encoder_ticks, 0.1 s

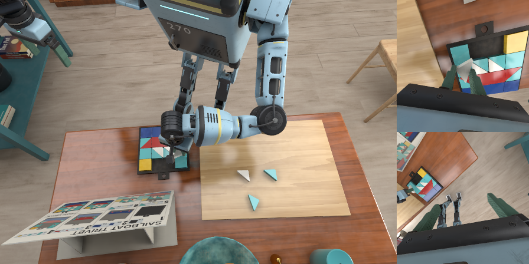R joints 137 53 -88 101 109 -107 51, 461 -294 408, 0 0 -100, 0 -100 0, 110. L joints 76 24 -66 98 57 -101 66, 471 101 76, 0 1 -100, 4 -100 -1, 30. Torso joints 439. Camera 748 328 918, -40 -20 -89, -41 91 -2
3605,2657,1044,3202,3285,827,2628,110,2914,2319,1298,3159,2701,902,2800,30,439

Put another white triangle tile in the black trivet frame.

3604,2657,1043,3202,3285,828,2628,110,2913,2302,1302,3137,2688,900,2894,26,439
